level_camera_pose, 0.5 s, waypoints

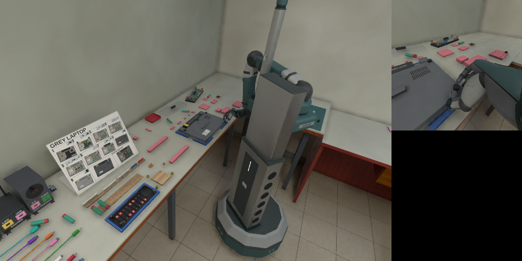R 263 907 1421, -64 77 2, 3 0 100, 15, tips 17 25 107, 17 66 108, 6 44 73. Base. Camera 1737, 3 58 81, 100 -5 0
R566727605436577502503500600015t500500500i500500500m500500500 B500500500

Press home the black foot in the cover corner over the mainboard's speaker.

R566724605437578502502499600006t500507500i501493500
